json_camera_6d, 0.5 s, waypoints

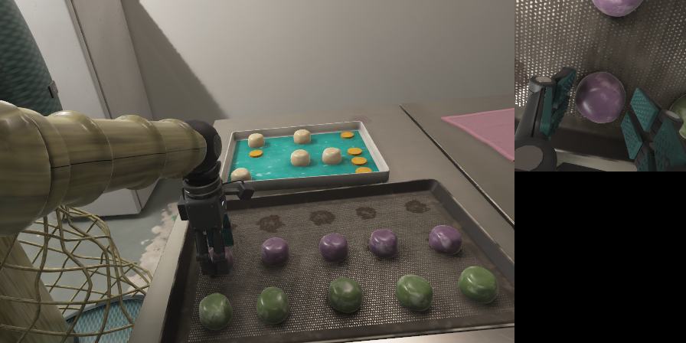R -76 158 670, 11 86 50, -4 50 -86, 64. Base. Camera 496, -11 -86 -49
{"arm": {"position": [-0.076, 0.158, 0.670], "rotation": [0.993, -0.075, -0.089, -0.039, 0.503, -0.863], "gripper": 0.064}, "base": [0.000, 0.000, 0.000]}

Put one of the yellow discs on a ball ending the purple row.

{"arm": {"position": [-0.048, 0.074, 0.680], "rotation": [0.993, -0.075, -0.089, -0.039, 0.501, -0.865], "gripper": 0.064}, "base": [0.000, 0.000, 0.000]}
